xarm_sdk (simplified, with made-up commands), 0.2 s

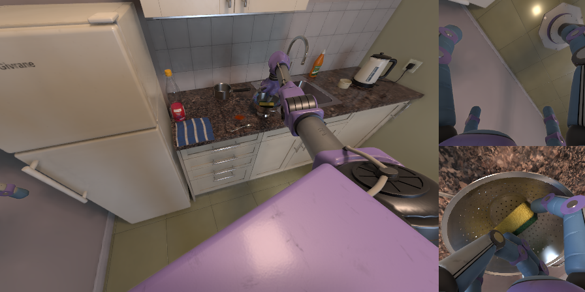R 670 -734 70, 8 -7 -99, 80 -60 11, 0, tips 0 35 115, 55 0 178, 0 -7 139, -55 0 178. L 444 406 289, 0 0 -100, 0 -100 0, 195, tips 0 110 179, 110 0 179, 0 -110 179, -110 0 179. Camera 88 -39 617, 57 -33 -75, -50 -87 0
right.set_servo_cartesian([669.8, -733.5, 70.2, 174.0, 0.1, 53.1])
right.set_gripper_position(0)
right.move_thumb(0.0, 34.8, 114.9)
right.move_index(55.3, -0.1, 178.2)
right.move_middle(0.0, -6.9, 139.2)
right.move_ring(-54.9, 0.1, 178.4)
left.set_servo_cartesian([444.1, 405.5, 289.1, -180.0, 0.0, 0.0])
left.set_gripper_position(850)
left.move_thumb(0.0, 109.8, 178.8)
left.move_index(109.9, 0.0, 178.8)
left.move_middle(0.0, -109.9, 178.8)
left.move_ring(-109.9, 0.0, 178.8)

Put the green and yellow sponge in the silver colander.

right.set_servo_cartesian([669.9, -733.4, 70.3, 173.9, 0.2, 53.1])
right.move_thumb(0.0, 33.8, 120.9)
right.move_index(68.3, -0.1, 179.2)
right.move_middle(0.0, -13.8, 130.1)
right.move_ring(-65.2, 0.1, 177.7)
left.set_servo_cartesian([444.2, 405.6, 289.1, -180.0, 0.0, 0.0])
